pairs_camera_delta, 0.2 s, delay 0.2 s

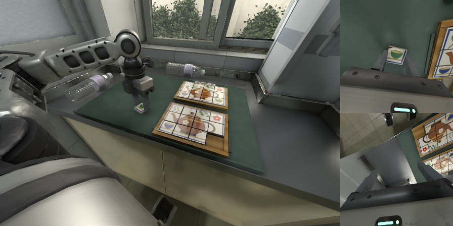R 285 -76 143, 0 74 67, -83 -38 42, 110. L -109 -30 442, 0 74 67, 77 43 -48, 46. Base. Head 34 42. Camera 300, 0 -74 -67

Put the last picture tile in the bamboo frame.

R: position x=+0 y=+0 z=+0 | L: position x=+17 y=-12 z=-25 rotation rx=+0.0 ry=-0.7 rz=-0.7 grip=-6 | base forward=+0 left=+0 turn_left=+0.0 | head pan=-0.1 tilt=-0.1
